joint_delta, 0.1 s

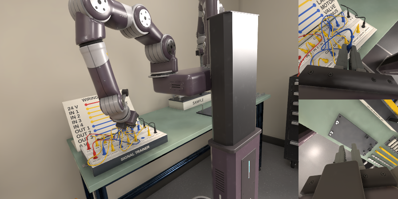R joints 42 4 21 113 0 41 -87, 299 -398 1180, 1 0 -100, 71 -71 1, 18. L joints 104 55 15 120 41 43 -26, 126 343 995, 59 -52 -62, -77 -60 -23, 11. Torso joints 872. Base. Camera -476 629 1240, 81 -54 -22, -57 -81 -12

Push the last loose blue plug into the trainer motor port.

L596511517525495490575489 B500500500
